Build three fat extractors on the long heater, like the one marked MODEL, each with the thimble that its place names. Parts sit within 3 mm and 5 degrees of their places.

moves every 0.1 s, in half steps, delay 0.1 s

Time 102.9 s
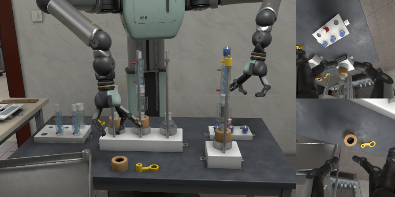C518 R464613516506598481595500531035t500473645i523602629m500525647r477602629e410500566 L604600571483597483575502434035t500527629i523400631m500475630r477398629e646498644

R533526498493464495500
R533526498493464495500
R532526500493464495500
R532526500493464495500
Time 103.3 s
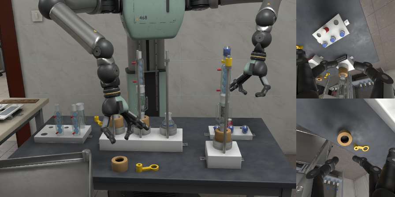C518 R472619515514597479583500556035t500473645i523602629m500525647r477602629e412505565 L604600571483597483575502434035t500527629i523400631m500475630r477398629e646498644

R536526498493464493500
R537530496493466493500
R539538495495470494500e526542494
R538544497496476495500e531546494
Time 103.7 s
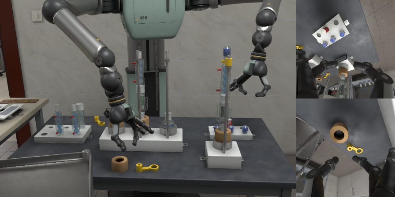C518 R480625514523595480565500576035t500473645i523602629m500525647r477602629e415510564 L604600571483597483575502434035t500527629i523400631m500475630r477398629e646498644

R528544498498484496500
R517540500498492499500
R506528502
R501518503
